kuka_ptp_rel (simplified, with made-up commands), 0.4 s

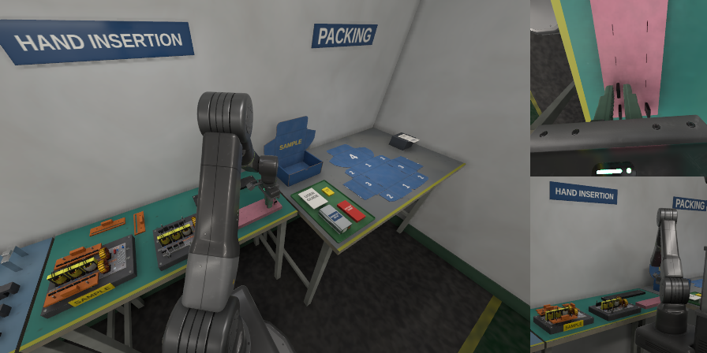R joints 40 48 84 0 48 -129, 421 -383 48, 0 0 -100, 100 -1 0, 13. Torso joints 447. Base. Camera -95 -47 701, 67 -41 -62, -52 -85 0

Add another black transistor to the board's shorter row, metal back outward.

PTP_REL {A1 0.00, A2 -0.04, A3 -0.05, A4 0.00, A5 0.15, A6 0.00}
GRIP(0.5)
